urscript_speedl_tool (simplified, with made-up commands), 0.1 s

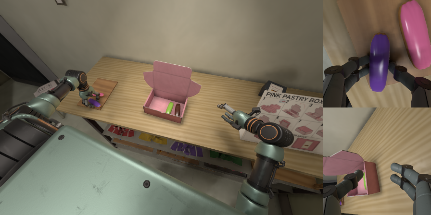R 307 516 330, -25 59 77, 61 71 -35, 49, tips 0 -34 146, 12 32 146, -12 32 146. L -461 669 497, -7 100 2, 55 2 84, 33, tips 0 29 146, 12 -21 147, -12 -22 147. Base. Camera 696, 0 82 57, 100 0 0

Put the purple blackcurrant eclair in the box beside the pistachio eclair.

right: speedl(in_tool([0.000, 0.000, 0.000, 0.00, 0.00, 0.00]), a=5)
right: rq_move(154)
right: set_thumb([0.000, 0.000, 0.000])
right: set_index([0.000, 0.000, 0.000])
right: set_middle([0.000, 0.000, 0.000])
left: speedl(in_tool([0.000, 0.000, 0.000, 0.00, 0.00, 0.00]), a=5)
left: rq_move(223)
left: set_thumb([0.000, 0.000, 0.000])
left: set_index([0.000, 0.013, -0.005])
left: set_middle([0.000, 0.000, 0.000])
set_base([0.000, 0.000, 0.00])
